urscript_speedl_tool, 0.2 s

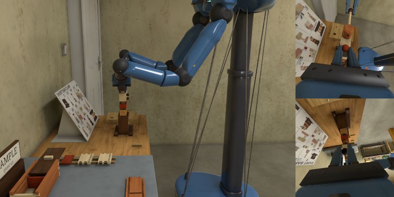R -145 281 1616, 3 73 -69, 100 0 4, 19. L -138 282 1433, -4 65 76, 100 0 5, 19. Base. Camera 540, 0 23 97, 100 0 0

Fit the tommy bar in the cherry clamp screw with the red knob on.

speedl(in_tool([-0.014, 0.001, 0.014, 0.00, 0.00, 0.00]), a=5) # right
rq_move(255) # right
speedl(in_tool([0.000, 0.000, 0.000, 0.00, 0.00, 0.00]), a=5) # left
rq_move(255) # left
set_base([0.000, 0.000, 0.00])
